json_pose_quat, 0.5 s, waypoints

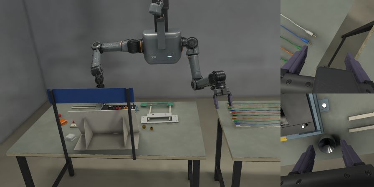R 231 -528 40, 0 0 -100, 0 -100 0, 62. L 553 435 150, 39 15 -91, 34 -94 0, 94. Base. Camera 2129 104 958, -90 -14 -40, -12 99 -7
{"right": {"position": [0.231, -0.528, 0.040], "rotation": [0.001, -1.000, -0.002, 0.002], "gripper": 0.062}, "left": {"position": [0.553, 0.435, 0.150], "rotation": [0.038, -0.962, -0.171, -0.212], "gripper": 0.094}, "base": [0.000, 0.000, 0.000]}

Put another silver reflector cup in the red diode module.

{"right": {"position": [0.231, -0.528, 0.024], "rotation": [0.000, -1.000, -0.002, 0.002], "gripper": 0.057}}
